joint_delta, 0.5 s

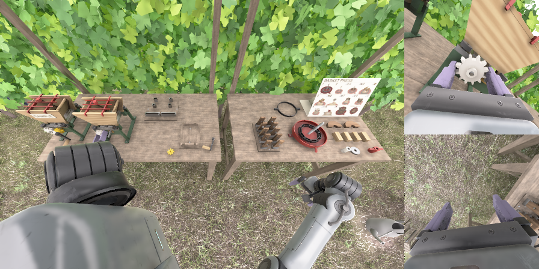R joints 39 -7 -6 62 -9 -102 18, 627 -132 224, 0 0 -100, 0 100 0, 94. L joints -36 21 79 25 -32 60 -138, -126 794 125, 54 84 0, 73 -47 50, 69. Torso joints 638. Base. Head 57 60. Camera 196 56 904, 27 42 -87, 84 -54 0

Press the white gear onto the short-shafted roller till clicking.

R500500500499500501500500 L500501498498501502501515 B500500500 E500500
